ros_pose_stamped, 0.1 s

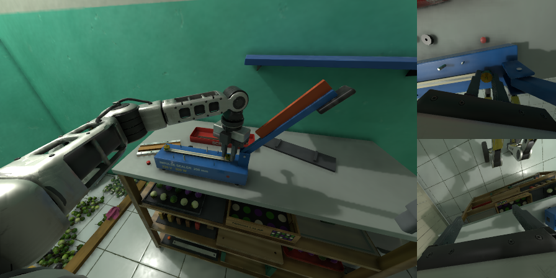R 319 -251 221, 0 0 -100, 0 100 0, 110. L 508 113 94, 0 0 -100, -27 -96 0, 24. Base. Camera 122 33 427, 77 32 -56, 38 -93 0
right_pose: {position: {x: 0.3189, y: -0.2508, z: 0.2209}, orientation: {x: -0.001, y: 1.000, z: 0.001, w: 0.002}}
right_gripper: {position: 0.1100}
left_pose: {position: {x: 0.5084, y: 0.1132, z: 0.0942}, orientation: {x: -0.991, y: 0.137, z: -0.001, w: 0.002}}
left_gripper: {position: 0.0243}
base: {forward: 0.0000, left: 0.0000, turn_left: 0.000}

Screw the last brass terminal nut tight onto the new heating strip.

right_pose: {position: {x: 0.3190, y: -0.2506, z: 0.2209}, orientation: {x: -0.001, y: 1.000, z: 0.000, w: 0.002}}
left_pose: {position: {x: 0.5071, y: 0.1137, z: 0.0932}, orientation: {x: -0.991, y: 0.133, z: -0.001, w: 0.001}}
left_gripper: {position: 0.0385}
base: {forward: 0.0002, left: -0.0001, turn_left: 0.000}
